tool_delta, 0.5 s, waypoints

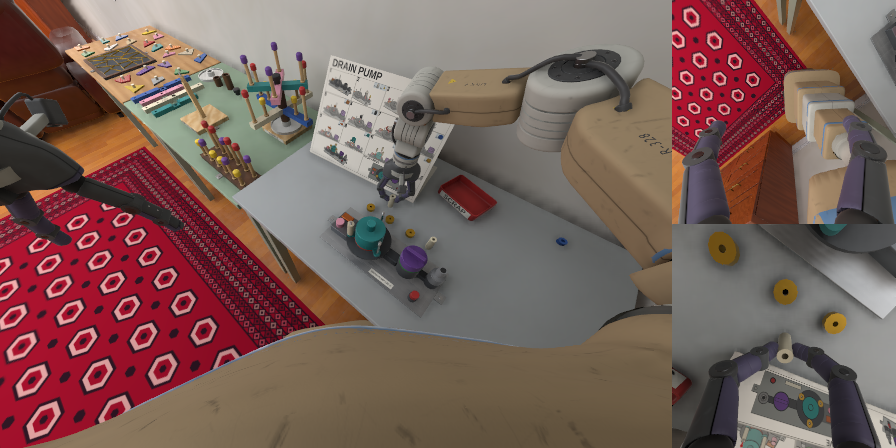R 158 528 423, 0 100 1, -98 0 21, 10, tips 0 -13 145, 0 14 146. L -306 256 156, 0 100 0, 99 0 15, 126, tips 0 75 146, 0 -74 147. Base. Camera 566, -2 84 53, 100 2 0

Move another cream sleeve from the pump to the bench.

R500500493500499497511t500492500i500507500 L500500500500500500500
